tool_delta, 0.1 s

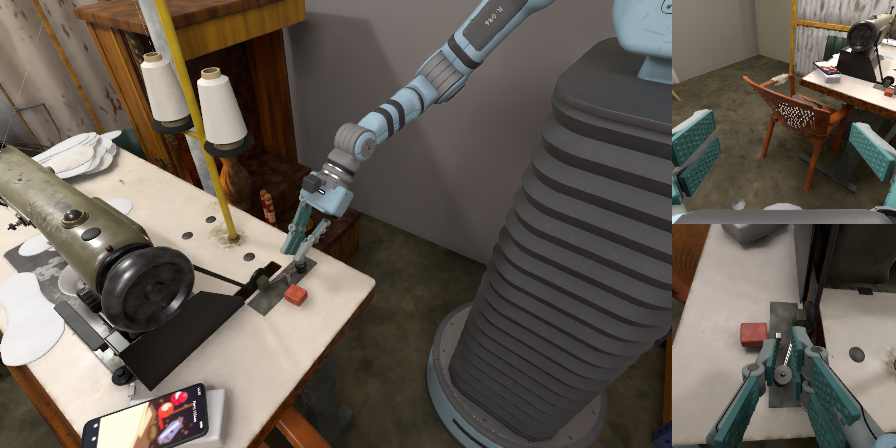R -91 489 474, -51 69 -52, -79 -12 61, 14. L 354 329 -21, -96 29 -3, -4 -2 100, 120. Camera 563, -2 67 74, 100 3 0

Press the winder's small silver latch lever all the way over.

R527495523500503512486 L500500500
